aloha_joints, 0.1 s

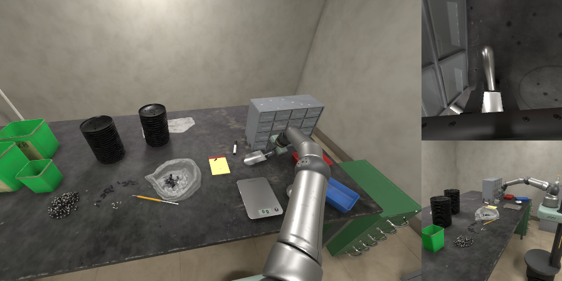R joints 44 80 39 39 -19 56 -134, 724 -345 52, 35 20 -91, -90 -19 -39, 26. Torso joints 527. Base. Camera 16 135 790, 76 -13 -64, -17 -99 0
[0.775, 1.400, 0.676, 0.672, -0.331, 0.976, -2.330, 0.23, 0.527, 0.000, 0.000, 0.000]

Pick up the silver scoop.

[0.748, 1.444, 0.672, 0.616, -0.332, 0.978, -2.337, 0.23, 0.527, 0.000, 0.000, 0.000]
